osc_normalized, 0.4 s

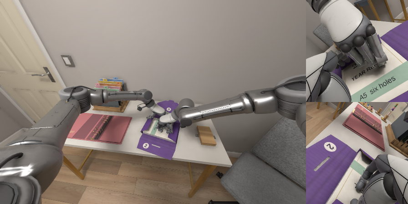R 567 49 22, 0 -7 -100, 8 99 -7, 9, tips 17 33 122, 18 70 123, 7 47 80, -11 43 71. L 646 98 16, 0 -5 -100, 5 100 -5, 104, tips 6 39 114, 25 -142 112, 7 -142 112, -11 -143 108. Base. Camera 141 22 557, 79 19 -58, 24 -97 0

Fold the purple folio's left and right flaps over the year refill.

[0.001, -0.023, 0.003, 0.000, 0.000, 0.000, 0.79, 0.000, 0.000, 0.000, -0.001, 0.010, 0.007, 0.000, 0.000, 0.000, 0.000, 0.000, 0.000, 0.000, 0.000, 0.000, 0.000, 0.000, 0.000, -1.00, 0.000, 0.000, 0.000, 0.000, 0.000, 0.000, 0.000, 0.000, 0.000, 0.000, 0.000, 0.000, 0.000, 0.000, 0.000]
